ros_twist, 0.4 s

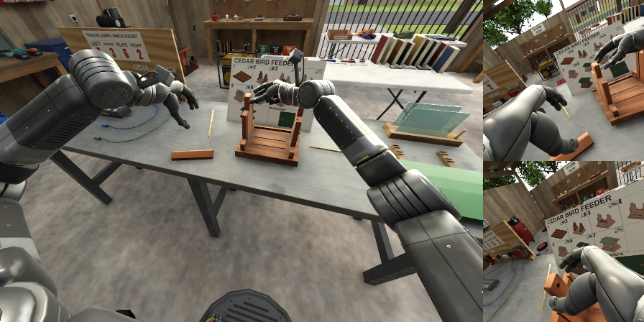R 697 139 215, 2 90 -43, 100 -2 0, 54, tips 15 12 125, 24 81 125, 6 81 125, -10 40 66, -22 39 59. L 509 298 228, 30 -20 -93, -95 -12 -28, 61, tips 15 -9 124, 24 -85 125, 6 -85 126, -10 -40 66, -22 -39 59. Base. Head 16 40. Camera 125 26 480, 67 21 -71, 27 -96 -3

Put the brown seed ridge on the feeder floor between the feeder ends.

right_twist: {linear: {x: 0.000, y: -0.027, z: 0.163}, angular: {x: 0.00, y: 0.00, z: 0.00}}
right_gripper: {position: 0.054}
right_thumb: {thumb_x: 0.000, thumb_y: 0.000, thumb_z: 0.000}
right_index: {index_x: 0.000, index_y: 0.000, index_z: 0.000}
right_middle: {middle_x: 0.000, middle_y: 0.000, middle_z: 0.000}
right_ring: {ring_x: 0.000, ring_y: 0.000, ring_z: 0.000}
right_little: {little_x: 0.000, little_y: 0.000, little_z: 0.000}
left_twist: {linear: {x: 0.057, y: 0.091, z: -0.183}, angular: {x: 0.21, y: 0.39, z: 0.27}}
left_gripper: {position: 0.062}
left_thumb: {thumb_x: 0.000, thumb_y: 0.000, thumb_z: 0.000}
left_index: {index_x: 0.000, index_y: 0.000, index_z: 0.000}
left_middle: {middle_x: 0.000, middle_y: 0.000, middle_z: 0.000}
left_ring: {ring_x: 0.000, ring_y: 0.000, ring_z: 0.000}
left_little: {little_x: 0.000, little_y: 0.000, little_z: 0.000}
cmd_vel: {linear: {x: 0.000, y: 0.000}, angular: {z: 0.000}}
head: {pan: 0.00, tilt: 0.00}
